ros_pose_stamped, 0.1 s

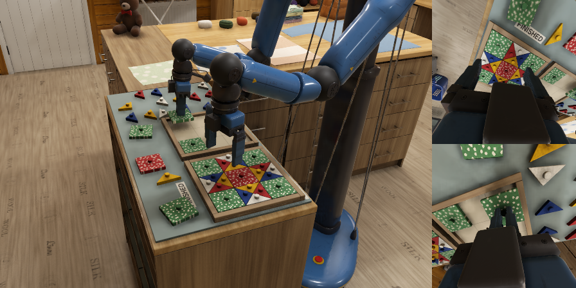R 489 -287 954, 6 -2 -100, -45 -89 -1, 12. L 632 118 1052, 0 0 -100, 0 -100 0, 94. Base. Camera 1186 752 1610, -54 -65 -54, -77 63 2
right_pose: {position: {x: 0.4887, y: -0.2872, z: 0.9543}, orientation: {x: 0.973, y: -0.230, z: 0.034, w: 0.004}}
right_gripper: {position: 0.0125}
left_pose: {position: {x: 0.6319, y: 0.1175, z: 1.0523}, orientation: {x: -1.000, y: 0.001, z: 0.000, w: 0.001}}
left_gripper: {position: 0.0940}
base: {forward: 0.0000, left: 0.0000, turn_left: 0.000}

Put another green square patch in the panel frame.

right_pose: {position: {x: 0.4893, y: -0.2874, z: 0.9507}, orientation: {x: 0.973, y: -0.229, z: 0.034, w: 0.004}}
right_gripper: {position: 0.0003}
left_pose: {position: {x: 0.6318, y: 0.1177, z: 1.0523}, orientation: {x: -1.000, y: 0.001, z: 0.000, w: 0.000}}
base: {forward: 0.0001, left: 0.0000, turn_left: 0.000}
